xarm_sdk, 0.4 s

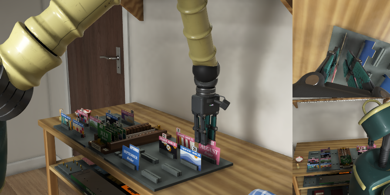R 682 -447 86, 0 0 -100, -93 36 0, 24. Camera -486 -1029 541, 80 56 -24, 57 -82 -2
arm.set_servo_cartesian([682.0, -446.9, 86.1, -179.9, 0.2, -110.9])
arm.set_gripper_position(182)

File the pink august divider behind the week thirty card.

arm.set_servo_cartesian([683.0, -447.8, 85.3, -180.3, 0.1, -110.9])
arm.set_gripper_position(0)
